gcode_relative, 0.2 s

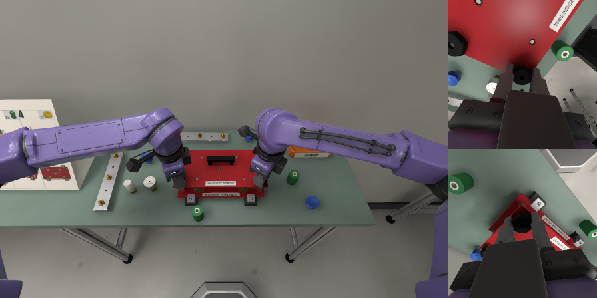R 434 -111 113, 0 0 -100, -80 60 0, 31. L 431 132 111, 0 0 -100, -95 -31 0, 31. Base. Head 0 52. Camera 126 1 637, 62 0 -78, 0 -100 0

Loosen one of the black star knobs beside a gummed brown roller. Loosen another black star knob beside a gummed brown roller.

T1 G91 G1 X0.0 Y0.0 Z0.0 A0.1 B0.0 C0.3 S40.6
T2 G91 G1 X-0.1 Y-0.8 Z0.0 A0.0 B0.0 C0.0 S40.7
